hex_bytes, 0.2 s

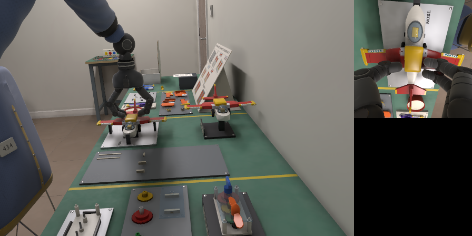R -190 335 1067, -1 100 1, -100 -1 -1, 45, tips 0 -35 160, 15 32 160, -15 32 161. Base. Camera 398, -2 32 95, 100 6 0

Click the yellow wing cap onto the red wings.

80A80B7708107F67FFAC6800800800800800800800800800800800800
